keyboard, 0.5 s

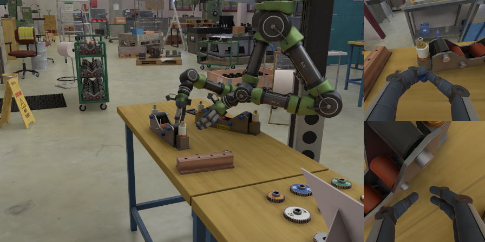R -20 551 1695, -17 99 -2, 23 6 97, 22, tips 0 -20 146, 12 19 146, -12 19 147. L 80 498 1511, -74 57 -35, -30 19 93, 4, tips 0 12 144, 12 -3 144, -12 -16 147. Base. Camera 595, 0 30 95, 100 0 0

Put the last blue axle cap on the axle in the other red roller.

R> x1 L> a93 r30 w40 i11 e6 l10 x4 index 0 1 0
